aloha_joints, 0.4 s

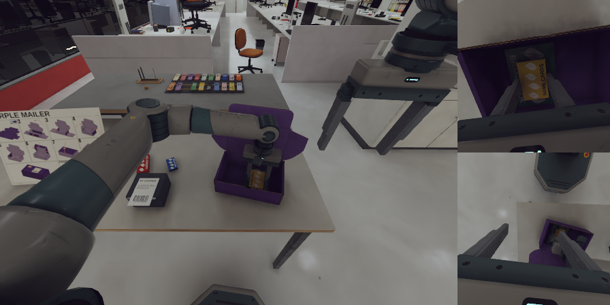R joints 114 48 -80 123 -61 104 -100, 442 -227 1134, 0 0 -100, 0 100 0, 114. L joints 84 9 -98 91 84 -81 77, 572 -57 809, 0 0 -100, 11 99 0, 57. Torso joints 654. Base. Head 7 44. Camera 137 8 1382, 71 9 -70, 12 -99 0
[1.472, 0.151, -1.705, 1.590, 1.463, -1.421, 1.342, 0.45, 1.986, 0.842, -1.393, 2.148, -1.067, 1.813, -1.750, 0.89, 0.654, 0.000, 0.000, 0.000, 0.123, 0.774]

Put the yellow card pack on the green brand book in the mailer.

[1.472, 0.153, -1.705, 1.592, 1.462, -1.421, 1.342, 0.37, 1.986, 0.840, -1.393, 2.148, -1.067, 1.812, -1.748, 0.89, 0.654, 0.000, 0.000, 0.000, 0.126, 0.775]
